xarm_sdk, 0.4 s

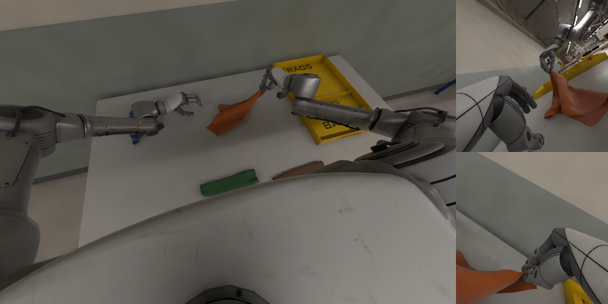R 636 -371 936, 41 18 -90, 90 9 43, 0, tips 17 42 135, 26 53 135, 6 52 136, -11 47 60. L 665 -30 871, 11 -64 -76, -20 74 -65, 47, tips 13 -19 134, 25 -83 135, 6 -82 135, -11 -43 72. Base. Camera 115 -21 1461, 41 -14 -90, -31 -95 0
right.set_servo_cartesian([635.5, -370.6, 936.2, 154.5, -7.1, 98.9])
right.set_gripper_position(0)
right.move_thumb(17.1, 42.2, 135.3)
right.move_index(26.0, 52.5, 135.2)
right.move_middle(5.6, 51.8, 135.6)
right.move_ring(-10.9, 46.7, 60.5)
left.set_servo_cartesian([664.6, -29.8, 870.7, -139.7, -2.6, -167.3])
left.set_gripper_position(385)
left.move_thumb(13.4, -19.2, 133.9)
left.move_index(25.2, -82.6, 135.4)
left.move_middle(6.5, -82.2, 135.0)
left.move_ring(-10.8, -43.4, 71.8)
base.move(0.0, 0.0, 0.0)

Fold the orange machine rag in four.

right.set_servo_cartesian([635.2, -370.7, 936.3, 154.5, -7.1, 98.9])
right.move_thumb(19.7, 63.4, 127.7)
right.move_index(22.5, 42.7, 131.3)
right.move_middle(5.4, 42.6, 130.3)
right.move_ring(-10.9, 46.8, 60.5)
left.set_servo_cartesian([654.9, -48.6, 875.2, -146.0, -5.0, -155.3])
left.set_gripper_position(389)
left.move_thumb(13.7, -18.8, 133.9)
left.move_index(25.2, -82.8, 135.4)
left.move_middle(6.5, -82.4, 135.0)
left.move_ring(-10.8, -43.3, 71.9)
base.move(0.0, 0.1, 0.0)
